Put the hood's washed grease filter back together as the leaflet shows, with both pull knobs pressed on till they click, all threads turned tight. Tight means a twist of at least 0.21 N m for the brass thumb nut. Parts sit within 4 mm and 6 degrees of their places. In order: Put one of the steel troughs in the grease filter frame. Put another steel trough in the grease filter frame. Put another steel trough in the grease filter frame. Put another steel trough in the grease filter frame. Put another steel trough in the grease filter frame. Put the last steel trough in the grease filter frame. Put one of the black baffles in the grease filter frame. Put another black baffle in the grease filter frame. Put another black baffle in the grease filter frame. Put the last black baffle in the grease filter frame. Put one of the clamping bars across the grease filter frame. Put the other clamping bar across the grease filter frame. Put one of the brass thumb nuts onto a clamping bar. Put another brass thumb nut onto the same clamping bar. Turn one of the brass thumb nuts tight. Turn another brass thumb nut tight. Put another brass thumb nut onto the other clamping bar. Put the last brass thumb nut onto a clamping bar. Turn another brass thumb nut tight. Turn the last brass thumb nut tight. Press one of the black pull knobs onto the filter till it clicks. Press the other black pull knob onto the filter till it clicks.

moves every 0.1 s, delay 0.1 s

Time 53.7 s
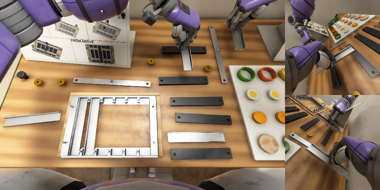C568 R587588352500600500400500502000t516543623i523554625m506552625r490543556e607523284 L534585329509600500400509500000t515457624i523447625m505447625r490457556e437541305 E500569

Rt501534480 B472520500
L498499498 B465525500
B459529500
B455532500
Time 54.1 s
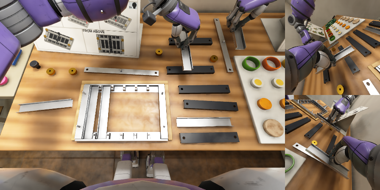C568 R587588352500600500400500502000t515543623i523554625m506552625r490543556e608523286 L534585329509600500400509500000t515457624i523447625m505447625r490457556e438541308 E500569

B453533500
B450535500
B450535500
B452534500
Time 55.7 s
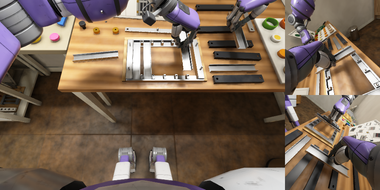C568 R588588352500600501400500502000t514542623i523553624m506553625r490543556e607523284 L534585329509600500400509500000t514457624i523447625m505447625r490457556e437541306 E500569

hold
hold
R498496499 L498496500
R494492496 L495493499
R484493491500499500500 L486493497
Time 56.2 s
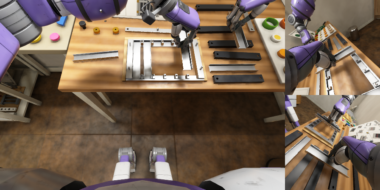C568 R587586351500600501400500502000t514542623i523553624m506553625r490543556e607523284 L533584329509600500400509500000t514457624i523447625m505447625r490457556e436541306 E500569

R473496486499498501500 L477496496
R463498480499497501500 L467498495
R457499476499497501500e509493488 L459499494
R454499475499497501500 L455500492
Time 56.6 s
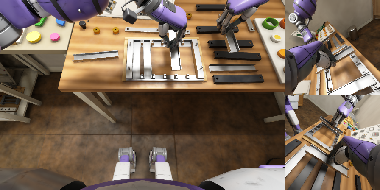C568 R574585344499600500400499499000t514542623i523553624m506553625r490543556e611521279 L522582327509600500400509500000t514457624i523447625m505447625r490457556e427540303 E500569

R453500475499497501500 L454500492e460497480
R454503475499497502500 L453500493e462496478
R459506477499498502500t501534481i496481490m499482488 L456500493e466496477
R468513482499498501500 L463500494
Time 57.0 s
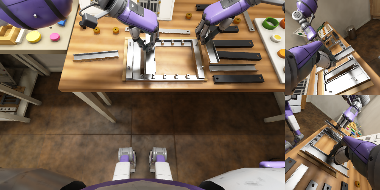C568 R554586334498600498400498495000t514542623i523553624m506553625r490543556e613519277 L502582324509600500400509500000t514457624i523447625m505447625r490457556e410539294 E500569

R478519488499498501500 L471501495
R488518494 L481500497
R496512498i495483491 L490499499
R500506499 L495500499
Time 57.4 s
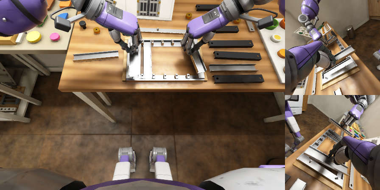C568 R545593329497600497400497493000t514542624i524552624m506553625r490543556e611522279 L491582322509600500400509500000t514457624i523447625m505447625r490457556e400539286 E500569

R500502500
hold
hold
R501500500500501500500 Li496522489
R501500500501502500500
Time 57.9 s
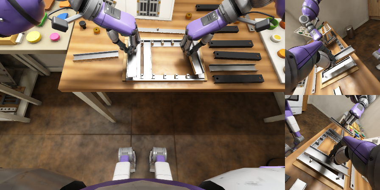C568 R545594329497600497400497493000t514542623i522552624m506553625r490543556e611523280 L490582322509600500400509500000t514457624i523447625m505447625r490457556e399538286 E500569

R500500499502504500500
R500500499503506500500
R500503499502506500500
R500505499502505500500e503498496
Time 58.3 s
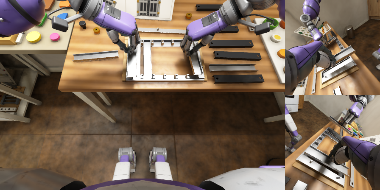C568 R545594329497600500400497498000t514542623i522552624m506553625r490543556e613522277 L490582322509600500400509500000t514457624i523447625m505447625r490457556e399538286 E500569

R500505499501503500500e502498497
R500504500e500500500
hold
hold
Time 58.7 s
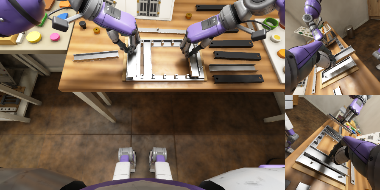C568 R545596329497600502400497503000t514542623i522552624m506553625r490543556e613522277 L490583322509600500400509500000t514457624i523447625m505447625r490457556e399538286 E500569

hold
hold
R501503500
R501506500
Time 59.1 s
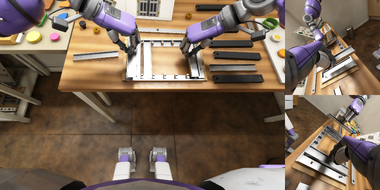C568 R545596329497600502400497503000t514542623i522552624m506553625r490543556e613522277 L490582322509600500400509500000t514457624i523447625m505447625r490457556e399538286 E500569

R500508500
R500509500
R500509500
R500507500
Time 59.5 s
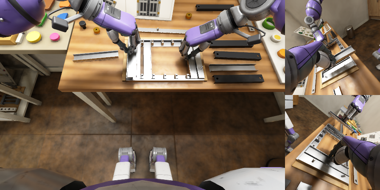C568 R545600329497600502400497503000t514542623i522552624m506553625r490543556e613524277 L490582322509600500400509500000t514457624i523447625m505447625r490457556e399538286 E500569

R500504499
R500502500
R500501500t503534480m498481488
hold
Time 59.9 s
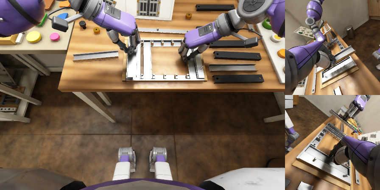C568 R545602329497600502400497503000t514542623i522552624m506553625r490543556e613525277 L490582322509600500400509500000t514457624i523447625m505447625r490457556e399538286 E500569

hold
Rt501518492i499491496m499490495 L501500500
Rt499500500i500499500m499500500 L503500501
Rt500499500i500501500m499501500 L505500501
Rt499499500i499502500m499502500 L508500501
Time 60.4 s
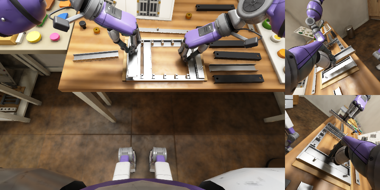C568 R545602329497600502400497503000t514540624i523553625m507554625r490543556e613525277 L491582322509600500400509500000t514457624i523447625m505447625r490457556e400539286 E500569

Rt499499500i499502500m500502500 L511500502
Rt500498500i500503500m500502500 L513500503
R500497500t500497500i500503500m500503500 L516499503t505464479i495522488
R500493500t500497500m500503500r500499502 L518499503
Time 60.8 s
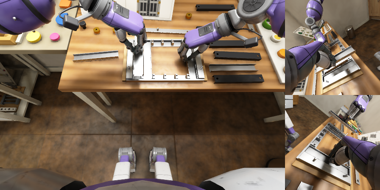C568 R545602329497600502400497503003t514538624i522556625m506556625r490543556e613525277 L496583323509600500400509500000t514457624i523447625m505447625r490457556e403539289 E500569

R501487500t501497500i501502500m500503500r500499505 L522500503
R501482499500501500500t501497500i501502500m500502500r500499505 L524500504
R504476499500505500500r500499506e507487491 L525499504e519498514
R509473499500509500500m500501500r500499505e510485485 L526499504e520497514
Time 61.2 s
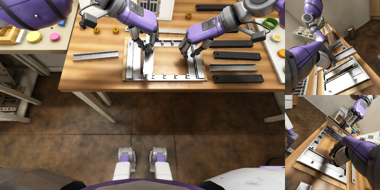C568 R546595328497600502400497505010t515534624i523559625m506560625r490542561e614523276 L505582324509600500400509500000t514458624i524448625m505447625r490457556e410540294 E500569

R516476498500515500500r500499504 L526500504
R521483498500521500500 L526500504
R527490497499526500500i501501500 L527501504
R530495496499529499500 L525501504
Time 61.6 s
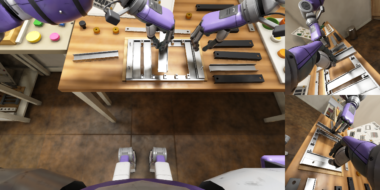C568 R554586328498600503405497531011t515534624i523559625m506560625r490540565e619518266 L517582326509600500400509500000t514458624i524448625m505447625r490457556e419540300 E500569

R530499496499530499500 L523503504
R530500496499531500500 L522505503t506463479
R531500496499532500500 L520507503
R531499496499531500500 L517508503
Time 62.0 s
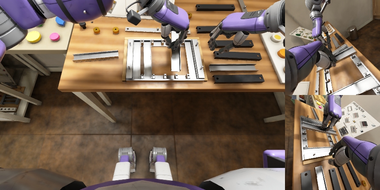C568 R567585326499600502429498570012t515534624i524560625m506560625r490540565e625520251 L527584328509600500400509500000t514458624i524448625m505447625r490457556e429541304 E500569

R532500496499532500500 L515510503
R531501497499532500500 L512511502
R529503497499530500500 L508512501e508502501
R527506497500527499500 L505513501
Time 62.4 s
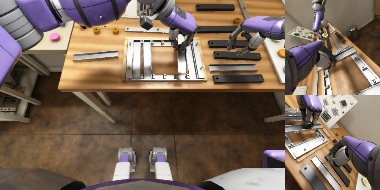C568 R581586324499600500469499595012t515534624i524560625m506560625r490540566e627523239 L533589329509600500400509500000t514458624i524448625m505447625r490457556e436543305 E500569

R521513497500521499500 L503511501
R516519498500516500500 L501509500
R509518499500509500500 L501506500
R503514500
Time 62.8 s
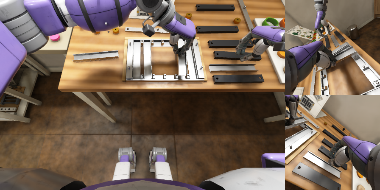C568 R589592323500600500498500600012t515534624i524560625m506560625r490540566e628524236 L534593329509600500400509500000t514458624i524448625m505447625r490457556e437545305 E500569

R500507500 L500501500
R500502499499500500500
Lt507463479i493522488
R500500500
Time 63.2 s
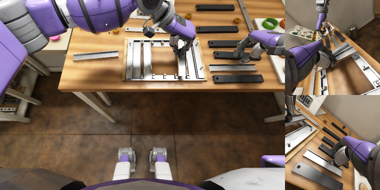C568 R590594323500600500499500600012t515534624i524560625m506560625r490540566e628524236 L534594329509600500400509500000t514458624i524448625m505447625r490457556e438545304 E500569

R500501500
R500505501500501500500 L500500500500499500500
R499510501 L500501501500497500500
R499515501 L500503501500495500500
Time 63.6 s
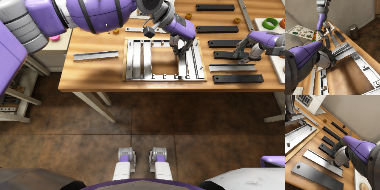C568 R590596323500600500500500600012t515534624i524560625m506560625r490540566e628524237 L534594329509600500400509499000t515458624i524448625m505447625r490457556e437545304 E500569

R500518500 L500506500499495500500
R500515500 L500510500499496500500
R500509500 L500512500
R500504500 L499512500500499500500
